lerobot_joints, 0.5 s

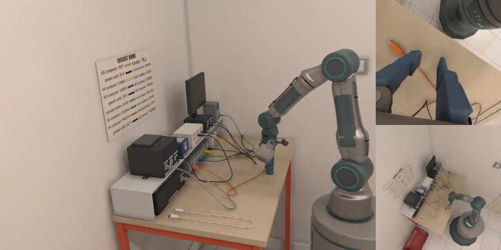R joints 14 4 133 1 44 -35, 371 -80 867, 0 2 -100, -35 94 2, 38. Torso joints 31. Base. Camera -30 1352 1594, 46 -83 -31, -88 -46 -8
{"j1.pos": 13.8, "j2.pos": 3.6, "j3.pos": 133.0, "j4.pos": 1.3, "j5.pos": 43.8, "j6.pos": -35.0, "grip.pos": 42, "t1.pos": 31.5, "forward.pos": 0.0, "left.pos": 0.0, "turn_left.pos": 0.0}

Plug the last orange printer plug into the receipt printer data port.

{"j1.pos": 22.0, "j2.pos": 5.5, "j3.pos": 127.4, "j4.pos": 9.4, "j5.pos": 48.9, "j6.pos": -17.2, "grip.pos": 42, "t1.pos": 31.5, "forward.pos": 0.1, "left.pos": -0.1, "turn_left.pos": 0.0}
